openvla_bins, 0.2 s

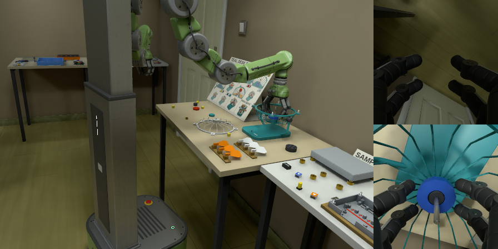R 423 -48 1360, -5 93 36, -71 -28 64, 48, tips 18 -32 147, 18 32 147, -18 33 146, -18 -32 147. L -269 -333 1843, -5 93 36, -83 -23 50, 35, tips 18 26 147, 18 -25 147, -18 -25 147, -18 25 147. Base. Camera 516, 5 -93 -36

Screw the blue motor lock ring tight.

128 128 128 132 47 97 98 128 128 128 128 128 128 128 128 128 128 128 128 128 128 128 128 128 128 71 128 128 128 128 128 128 128 128 128 128 128 128 128 128 128
